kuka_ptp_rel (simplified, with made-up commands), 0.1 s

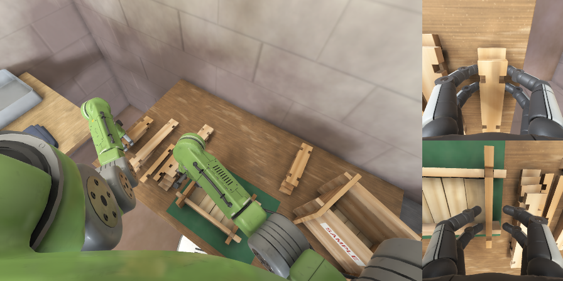R joints -54 -22 77 40 37 -112 20, 326 141 108, 2 5 -100, 34 94 5, 37, tips 19 -27 146, 18 26 146, -18 26 146, -18 -26 146. L joints 42 27 -3 67 37 -112 -118, 439 527 28, 0 0 -100, 38 93 0, 44, tips 18 30 146, 18 -31 146, -18 -30 146, -18 30 146. Torso joints 812. Base. Head 13 60. Camera 97 18 838, 48 11 -87, 22 -97 0

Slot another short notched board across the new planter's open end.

R: PTP_REL {A1 2.93, A2 -0.45, A3 -1.27, A4 2.62, A5 1.04, A6 3.75, A7 -6.84}
R: GRIP(38.2)
L: PTP_REL {A1 0.02, A2 -0.19, A3 0.23, A4 0.36, A5 0.30, A6 -0.57, A7 0.28}
L: GRIP(28.7)
